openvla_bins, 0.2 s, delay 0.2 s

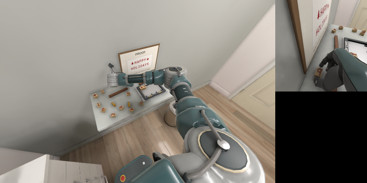R -86 -71 725, -21 20 96, 90 -34 27, 18, tips 15 24 124, 15 70 125, 6 43 74, -10 41 66, -21 39 60. Camera 1384, 0 -64 -77

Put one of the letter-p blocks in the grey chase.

127 129 129 128 128 128 28 128 130 128 128 127 128 128 128 128 128 128 128 128 128 128
